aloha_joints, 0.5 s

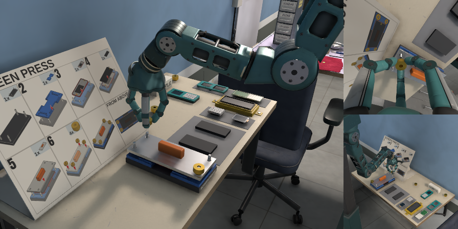R joints 6 10 93 -10 -65 -165, 503 -62 940, 0 0 -100, -94 35 0, 21, tips 0 -18 151, 16 9 152, -17 10 152. Torso joints 839. Base. Camera 312 689 1392, 14 -86 -49, -98 -18 3
[0.104, 0.183, 1.623, -0.176, -1.133, -2.873, 0.14, 0.000, -0.018, 0.151, 0.016, 0.009, 0.152, -0.017, 0.010, 0.152, 0.839, 0.000, 0.000, 0.000]

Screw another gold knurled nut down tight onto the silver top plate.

[0.109, 0.176, 1.554, -0.176, -1.050, -2.861, 0.04, 0.000, -0.011, 0.148, 0.005, -0.002, 0.145, -0.006, 0.000, 0.145, 0.839, 0.000, 0.000, 0.000]
